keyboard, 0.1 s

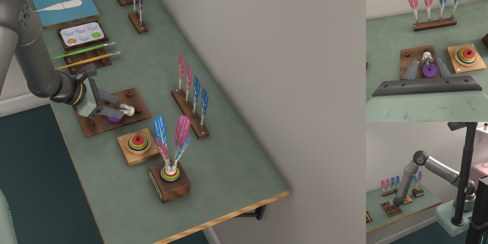R -131 1001 901, 72 64 25, 33 -1 -94, 49. Camera 1873, 4 76 65, 100 -5 0

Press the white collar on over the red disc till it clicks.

> d3 f3 w1
